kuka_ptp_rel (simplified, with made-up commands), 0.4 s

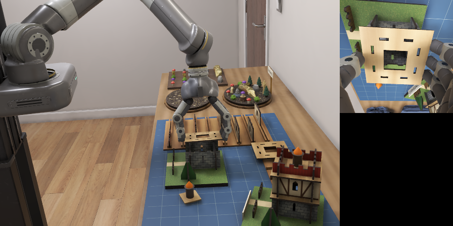R joints -42 61 -63 113 46 54 -59, 548 -116 119, -1 -21 -98, 99 -14 2, 105, tips 0 -67 176, 30 61 178, 0 61 178, -30 61 178. Torso joints 858. Base. Camera 357 -1173 624, 8 92 -37, 99 -12 -8

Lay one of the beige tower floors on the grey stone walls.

PTP_REL {A1 0.17, A2 0.50, A3 1.01, A4 0.38, A5 1.36, A6 -1.20, A7 -0.07}
GRIP(89.7)
